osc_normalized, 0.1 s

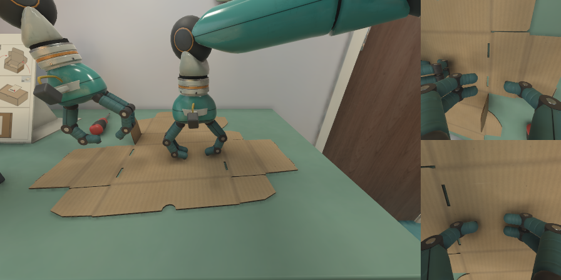R 527 -17 2, 0 1 -100, 2 100 1, 39, tips 0 -29 129, 12 28 130, -12 28 130. L 527 160 56, 2 -25 -97, 3 97 -25, 40, tips 0 29 129, 12 -28 130, -12 -28 130. Base. Head -7 28. Camera 192 -11 220, 88 -10 -47, -12 -99 0

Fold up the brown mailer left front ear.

[0.000, 0.000, 0.000, 0.000, 0.000, 0.000, 0.23, 0.000, 0.000, 0.000, 0.000, 0.000, 0.000, 0.000, 0.000, 0.000, -0.125, 0.052, -0.026, 0.018, 0.011, 0.000, 0.36, 0.000, 0.000, 0.000, 0.000, 0.000, 0.000, 0.000, 0.000, 0.000, 0.000, 0.000, 0.000, 0.000, 0.000]
